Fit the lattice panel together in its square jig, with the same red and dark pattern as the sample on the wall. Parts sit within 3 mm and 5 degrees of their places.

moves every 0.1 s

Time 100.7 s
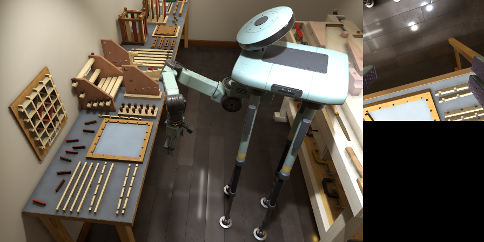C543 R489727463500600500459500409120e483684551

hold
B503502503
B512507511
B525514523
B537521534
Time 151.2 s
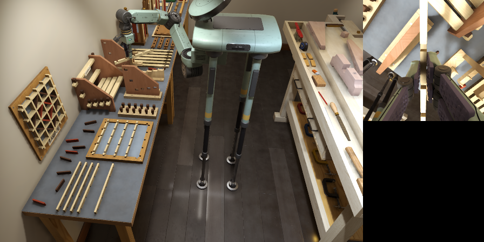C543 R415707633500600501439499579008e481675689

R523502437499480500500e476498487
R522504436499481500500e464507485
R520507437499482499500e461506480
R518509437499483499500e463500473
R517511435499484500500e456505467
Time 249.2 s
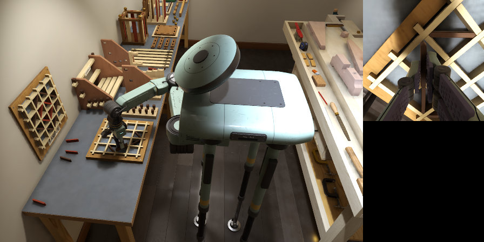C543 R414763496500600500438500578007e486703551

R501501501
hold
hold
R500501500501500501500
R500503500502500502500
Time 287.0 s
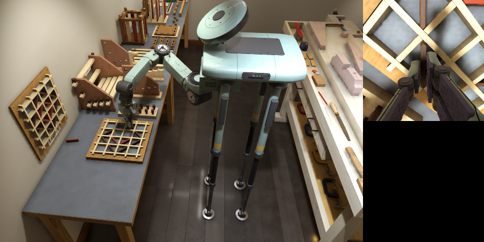C543 R419765541497600498422497438007e466697620

R500506500
R499508500
R500506500
R499504500
R499503500
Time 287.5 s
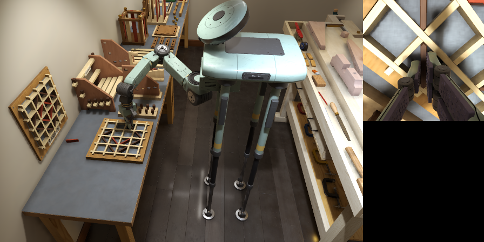C543 R419768541498600498422497438007e465698620

hold
hold
R500501500500500500510
hold
R500500500
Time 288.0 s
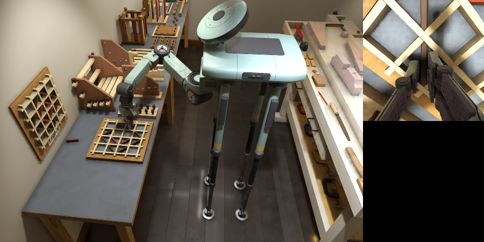C543 R420768541498600498422497438015e465698620

hold
R496498499499499501500
R490489497500497501500
R479482494500492502500
R462485488501485503500
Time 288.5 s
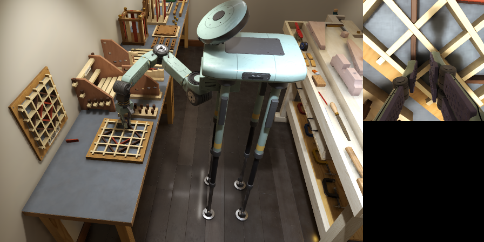C543 R413763539496600498427495432017e464697619

R447494484501480504500
R440499482501478504500
R438500482501477505500
R440500483502477506500
R439500482502477506500
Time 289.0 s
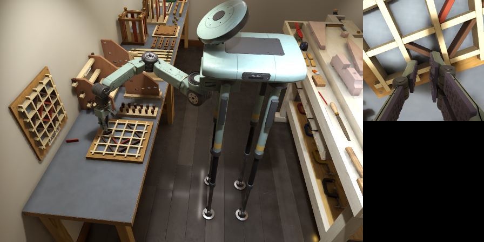C543 R383762531490599498459494409017e449701604

R438500481503477506500
R438500482503477506500
R439500482503478506500
R439500482503478506500
R445502483504480506500
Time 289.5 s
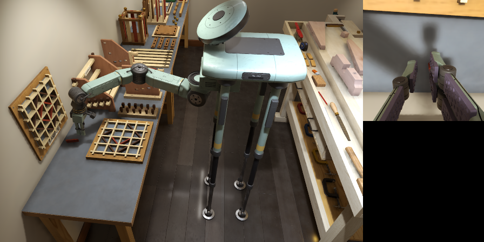C543 R352762521483599497498497400017e436706580

R454505487504483505500
R469508492502489504500
R482510496501494503500
R492507499
hold
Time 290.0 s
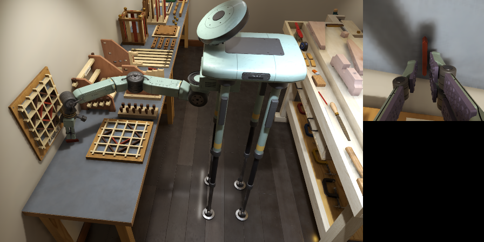C543 R340766518480598497512500401017e431710565

hold
hold
R500508499500500497500
R501516498501500494500
R501519498501500494500
